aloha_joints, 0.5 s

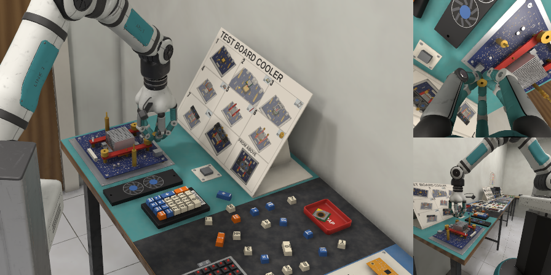R joints 28 38 97 0 46 -51, 561 -265 76, 1 0 -100, 92 40 0, 15, tips 0 -15 147, 14 -4 146, 9 12 147, -9 13 146, -15 -5 147. Torso joints 708. Base. Camera -953 -409 1085, 83 1 -56, 3 -100 4
[0.487, 0.655, 1.685, 0.001, 0.795, -0.897, 0.09, 0.000, -0.015, 0.147, 0.014, -0.004, 0.146, 0.009, 0.012, 0.147, -0.009, 0.013, 0.146, -0.015, -0.005, 0.147, 0.708, 0.000, 0.000, 0.000]

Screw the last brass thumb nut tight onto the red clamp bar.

[0.339, 0.572, 1.782, 0.001, 0.787, -1.773, 0.00, 0.000, -0.001, 0.139, -0.003, 0.000, 0.136, -0.003, -0.004, 0.135, 0.001, -0.002, 0.135, 0.003, 0.003, 0.135, 0.708, 0.000, 0.000, 0.001]
